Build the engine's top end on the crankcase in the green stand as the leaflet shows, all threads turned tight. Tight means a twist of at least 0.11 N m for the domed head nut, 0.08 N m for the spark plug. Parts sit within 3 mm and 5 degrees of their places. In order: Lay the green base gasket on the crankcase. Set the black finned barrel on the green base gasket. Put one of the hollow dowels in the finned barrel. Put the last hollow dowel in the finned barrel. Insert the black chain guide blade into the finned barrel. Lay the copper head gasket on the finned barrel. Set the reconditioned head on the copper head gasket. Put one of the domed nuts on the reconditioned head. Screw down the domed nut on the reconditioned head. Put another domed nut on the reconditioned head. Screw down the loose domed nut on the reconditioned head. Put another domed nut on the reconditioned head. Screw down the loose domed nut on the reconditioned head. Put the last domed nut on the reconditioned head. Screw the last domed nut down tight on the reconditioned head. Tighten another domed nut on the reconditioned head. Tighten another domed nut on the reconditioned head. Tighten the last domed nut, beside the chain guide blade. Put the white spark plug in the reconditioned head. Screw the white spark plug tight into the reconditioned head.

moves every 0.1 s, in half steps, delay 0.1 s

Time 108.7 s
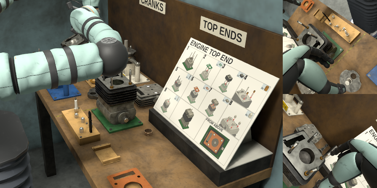C526 R476610535500600500580500560055t513493604i513584605m505537563e482571450 L450610590478590538461456581048t513491605i520430605m505430605e380556593

R494498491t500504500
R494498491i500499499m500500501
R494498491500502500500t500508499i500497499
R495496490t500508499i500495500
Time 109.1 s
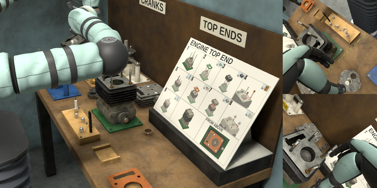C526 R475610534500600500580500560048t513498605i513579605m505537562e482571449 L450610590478590538461456581048t513491605i520430605m505430605e380556593

R495496490t500509499i500495500
R494496491t500504500i500494500
R494498491500502500500t500504500i500495500
R494498491t500504500i500495500
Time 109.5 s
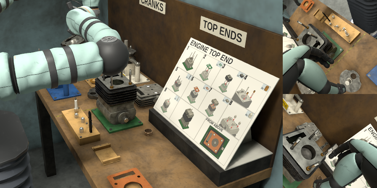C526 R474610533500600500580500559035t513507604i513573605m505537562e482570449 L450610590478590538461456581048t513491605i520430605m505430605e380556593

R492500490t500508500i500495500
R491502487500502500500t500504500i500495500
R492504486t500507500i500495500
R490506486500502500500t500503500i500495500
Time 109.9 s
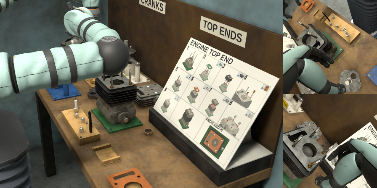C526 R472611531500600500581500558026t513513604i513567605m505537562e483570448 L450610590478590538461456581048t513491605i520430605m505430605e380556593

R486512481500504500500t500508500i500495500
R483520478500504500500t500503500i500495500
R477538469500506500500t500504500i500495500
R467564458500510500500t500504500i500495500e504534490
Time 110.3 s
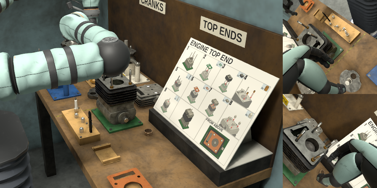C526 R470614528500600500583500556017t513519604i513561605m505537562e483570447 L450610590478590538461456581048t513491605i520430605m505430605e380556593

R462576452500512500500e502542494
R462576452500514500500t500503499i500496499m500500499
R467564458500510500500t500501500i500499500m500499500
R478544472499506502500t500502500i500498500m500499500
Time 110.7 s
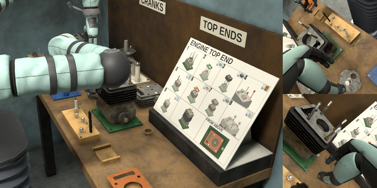C526 R462631518500600501587499549011t513523604i513556605m505537562e484578445 L450610590478590538461456581048t513491605i520430605m505430605e380555593

R487524483499504502500t500506499i500494499m500500498
Rt499500500i499500500m500501500
R498498496
hold
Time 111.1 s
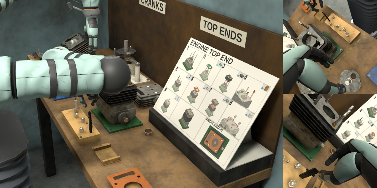C526 R459637514500600500589500546006t513526604i513552605m505536561e484581445 L450610590478590538461456581048t513491605i520430605m505430605e380555593

Rm500500501
R499504497
R498518499
R500528500
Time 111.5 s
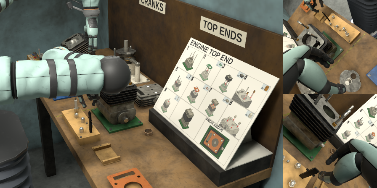C526 R459638514500600500589500546010t512523604i513555605m505537562e484581445 L450610590478590538461456581048t513491605i520430605m505430605e380555593

R500532500
R499530497500502500500
R499524497
R499516497
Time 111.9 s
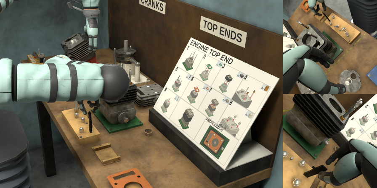C526 R459645515500600500589500545010t512523604i513555605m505537562e483587445 L450610590478590538461456581048t513491605i520430605m505430605e380555593

R499506497
hold
hold
Rt500505500i500495500
hold
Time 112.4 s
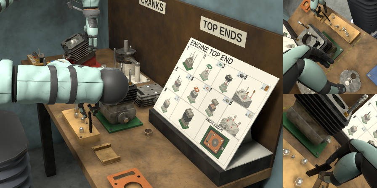C526 R459648515500600500589500545010t512523604i513555605m505537562e482589445 L450610590478590538461456581048t513491605i520430605m505430605e380555593

Ri500495500
Rt500504500i500495500
Rt500504500i500495500
Rt500504500i501495500
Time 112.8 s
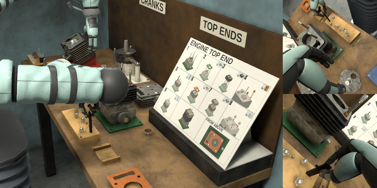C526 R459648515500600500589500545002t513528604i513550606m505537562e482589445 L450610590478590538461456581048t513491605i520430605m505430605e380555593

Rt500504500i501494500
Rt500502499i500497499
Rt501506498i501494497m500500498
Rt501508497i501492497m500500497
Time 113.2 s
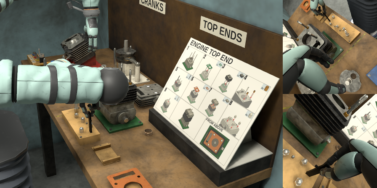C526 R459648515500600500589500545000t513530605i514546606m505537562e482589445 L450610590478590538461456581048t513491605i520430605m505430605e380555593

hold
Rt501508497m500500497
hold
Rm500500497
hold
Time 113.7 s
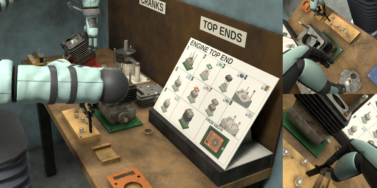C526 R459648515500600500589500545000t513531604i514546606m505537558e482589445 L450610590478590538461456581048t513491605i520430605m505430605e380555593

R497484498
R498460499m500500498
R501436506
R502414515
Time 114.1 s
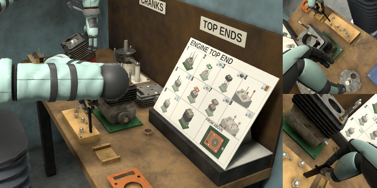C526 R459642515500600500589500545000t513531604i514546606m505537556e483586446 L450610590478590538461456581048t513491605i520430605m505430605e380555593

R505404529m500500498
R510404544
R511408554e485456531
R510410556501498498500
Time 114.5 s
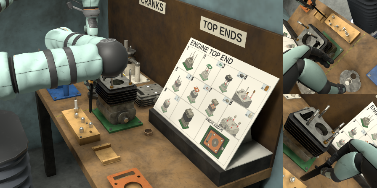C526 R461622523500600500589500545000t513532604i514546606m505537554e482572450 L450610590478590538461456581048t513491605i520430605m505430605e380555593

R512410555
R512410555
R511412557
R511414557
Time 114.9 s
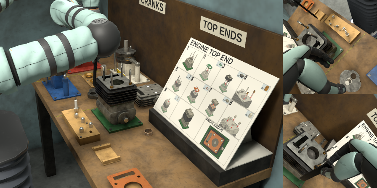C526 R464603536500600499589500546000t513532604i514546606m505537554e477562457 L450610590478590538461456581048t513491605i520430605m505430605e380555593

R513426565
R517444582
R518474580
R515506562
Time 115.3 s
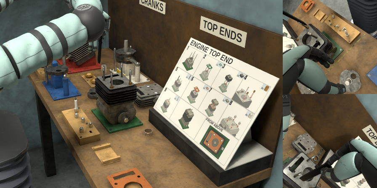C526 R467589553500600499589501546000t513532604i514546606m505537554e467556469 L450610590478590538461456581048t513491605i520430605m505430605e380555593

R510532537
R504552512
R499556497t501507498i501491497m500501499
R499548494
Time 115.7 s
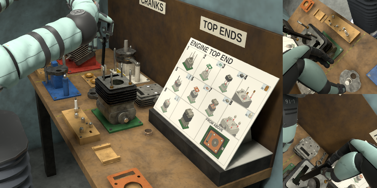C526 R469597561500600499589500546000t513532604i514546606m505537553e461561476 L450610590478590538461456581048t513491605i520430605m505430605e380555593

R499532497
R499512497
hold
hold
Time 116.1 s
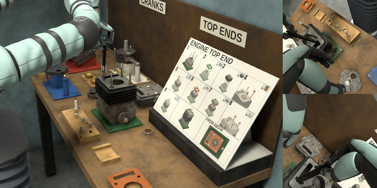C526 R469603561501600500589500546000t513531604i514545606m505538553e462565476 L450610590479590538461456581048t513491605i520430605m505430605e380555593

hold
hold
R499504494503504495500
R500510493506508490500
R500514493505508492500
